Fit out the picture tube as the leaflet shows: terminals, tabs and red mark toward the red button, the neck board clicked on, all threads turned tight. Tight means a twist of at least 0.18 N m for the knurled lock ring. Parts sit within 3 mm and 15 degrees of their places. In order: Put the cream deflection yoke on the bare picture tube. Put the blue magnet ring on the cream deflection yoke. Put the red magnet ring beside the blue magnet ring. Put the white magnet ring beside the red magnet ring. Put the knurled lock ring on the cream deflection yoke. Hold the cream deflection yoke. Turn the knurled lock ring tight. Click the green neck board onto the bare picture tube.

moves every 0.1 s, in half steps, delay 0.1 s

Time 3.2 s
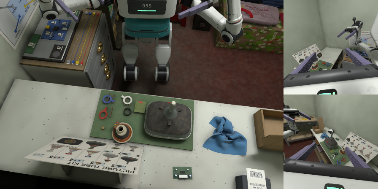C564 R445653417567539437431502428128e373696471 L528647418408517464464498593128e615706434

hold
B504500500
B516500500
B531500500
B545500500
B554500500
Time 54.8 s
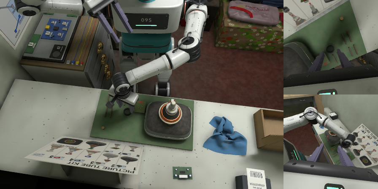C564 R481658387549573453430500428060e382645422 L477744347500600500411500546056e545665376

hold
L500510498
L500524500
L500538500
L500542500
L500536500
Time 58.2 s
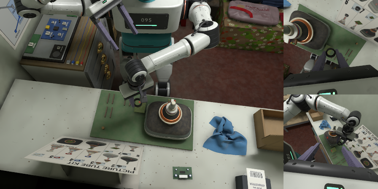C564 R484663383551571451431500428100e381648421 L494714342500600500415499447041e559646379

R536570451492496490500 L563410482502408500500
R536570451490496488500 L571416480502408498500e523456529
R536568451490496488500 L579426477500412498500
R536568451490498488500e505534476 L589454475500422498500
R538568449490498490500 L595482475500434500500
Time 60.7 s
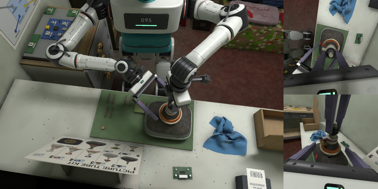C564 R525717334571543443437500422128e404687388 L529702331500600500521500402041e580637386

R521510483e522508489 L500508500
R516508487e518502491
R508504494e510502496
R502500498
R500500500
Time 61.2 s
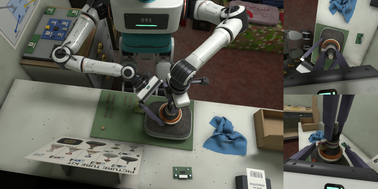C564 R531720330570543443437500422128e410688385 L529704331500600500521500402041e581638386

hold
R500500500500500500471
hold
hold
hold
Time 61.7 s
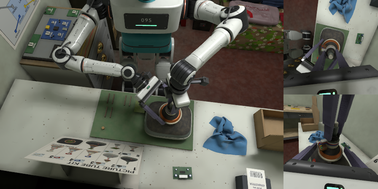C564 R531720330570543443437500422107e410689385 L529704331500600500521500402041e581638386

hold
hold
L500502502500508500500
R500500500498500500490 L500502500500544500500
L500502500500582500500
L500502500500600500500
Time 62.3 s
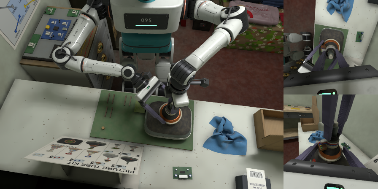C564 R531720330570542443437500422106e410689385 L529704331500600500508500400041e581639386

L500502500500604500500
L500502500500604500500
L500502500500604500500
L500502500502604500500e504510496
L500502500502602500500
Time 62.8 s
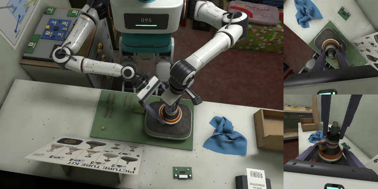C564 R531720330571542443437500422106e410689385 L529704331501600500423500436041e583643383

L498502500500602500500
L498502500500604502500
L498502500502604502500
L498502500502602500500
L498502500500602500500
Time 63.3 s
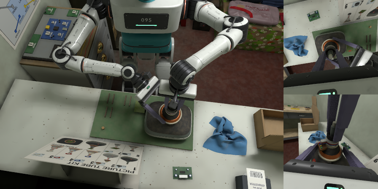C564 R531720330570542443437501422106e410689385 L529704331500600500404501528041e584647382

L498502500500604502500
L498502500502604502500
L498502500502602500500e500508498
L498502500502602500500
L498502500502604502500
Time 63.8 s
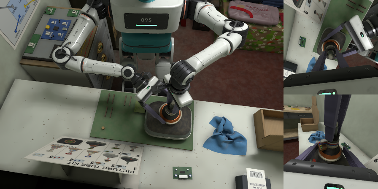C564 R531720330570542443437501422106e410689385 L529704331500600499468501595041e584650381

L498502500502604500500
L498502502502602500500
L498502502502602500500
L498502502502604500500
L498502502502604500500
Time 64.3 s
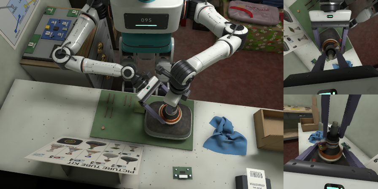C564 R531720330570542443437501422106e410689385 L529704331500600499560501580041e585653379

L498502502502604500500e496502498
L498502502502604500500
L498502502502602500500
L500502502500602500500
L500502502500596498500
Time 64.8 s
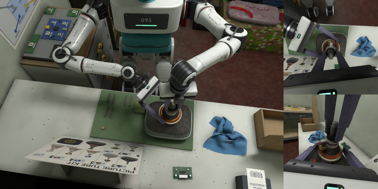C564 R531720330571542443437501422106e410689385 L529704331499600500600501495041e585655379

L500502502500560498500
L498502502502522500500
hold
hold
L498502502500500498511
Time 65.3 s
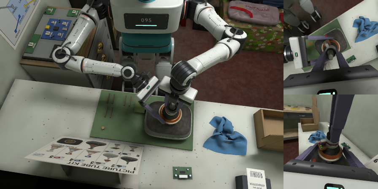C564 R531720330571542443437500422106e410689385 L529704331499600500587501451041e585657378

hold
hold
hold
L500500500500498500500
hold
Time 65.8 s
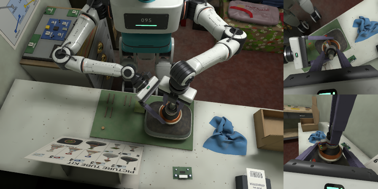C564 R531720330571542443437500422106e410689385 L529705331500600500587500450052e584657378

L502500500500492500500
L500500500500454500500
L500500498500412500500
R502500500500500500500 L500498498500394500500
L500498500500390500500
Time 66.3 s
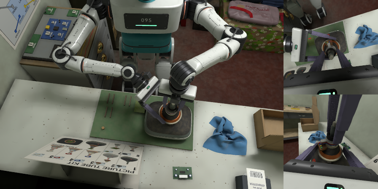C564 R531720330571542443437500422106e410689385 L529705331500600500599500483052e585656378

L500500500500390500500e500484506
R500500500 L500502500500390500500
L500500500500390500500
L500500500500390500500
L500498500500390500500
